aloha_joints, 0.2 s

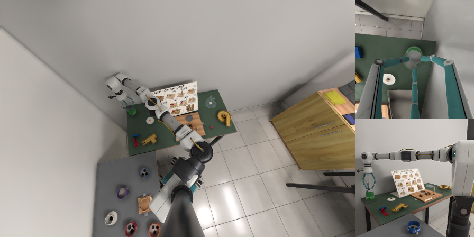R joints 91 10 -91 15 -89 88 -115, 772 -178 116, 0 0 -100, 50 -87 0, 37, tips 0 -24 200, 22 13 200, -22 13 200. Torso joints 346. Base. Head -48 64. Camera 57 -52 1049, 29 -32 -90, -74 -67 0
[1.584, 0.176, -1.597, 0.254, -1.549, 1.535, -2.014, 0.21, 0.000, -0.024, 0.200, 0.022, 0.013, 0.200, -0.022, 0.013, 0.200, 0.346, 0.000, 0.000, 0.000, -0.838, 1.118]

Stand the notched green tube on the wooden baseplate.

[1.584, 0.176, -1.597, 0.254, -1.549, 1.536, -2.014, 0.36, 0.000, -0.038, 0.201, 0.035, 0.021, 0.201, -0.036, 0.021, 0.201, 0.346, 0.000, 0.000, 0.000, -0.836, 1.118]
